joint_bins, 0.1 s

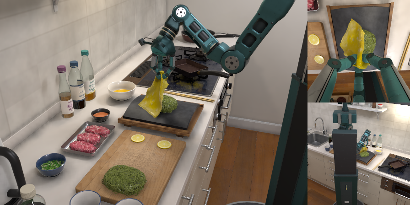R joints 40 20 109 38 -102 131, 448 -219 199, 7 -4 -100, -90 -43 -4, 3, tips 0 -8 154, 9 5 152, -9 5 152. Torso joints 811. Base. Camera 722 943 681, -18 -87 -45, -98 21 0

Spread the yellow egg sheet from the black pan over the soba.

132 124 128 129 130 122 0 128 128 128 128 128 128 128 128 128 128 128 128 128
